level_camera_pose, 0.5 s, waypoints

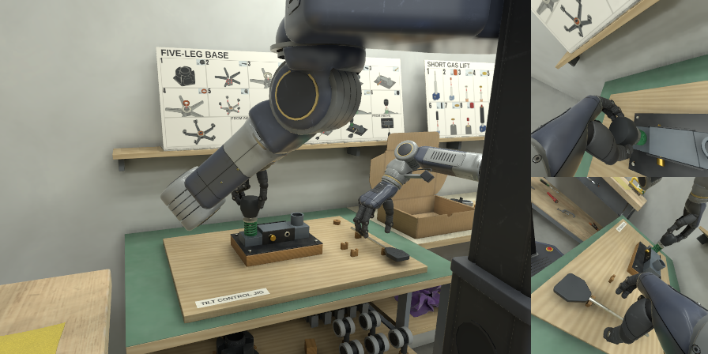R 313 377 971, 1 100 0, -93 0 -35, 63, tips 15 5 125, 23 83 126, 6 83 125, -10 41 66, -21 40 59. L -38 281 932, 0 100 0, 83 0 -56, 47, tips 15 -15 125, 24 -77 125, 6 -78 125, -10 -43 56, -22 -42 51. Base. Camera 448, 0 22 97, 100 -1 0
R578594493501600500407500465063t500500500i500500500m500500500r500500500l500500500 L490570483500600500583500444047t500500500i500500500m500500500r500500500l500500500 B500500500

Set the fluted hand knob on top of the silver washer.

R578594493501600500407500464030t500520500i500484500m500485500 L490572483500600500583500444033t501486498i498507499m500507498
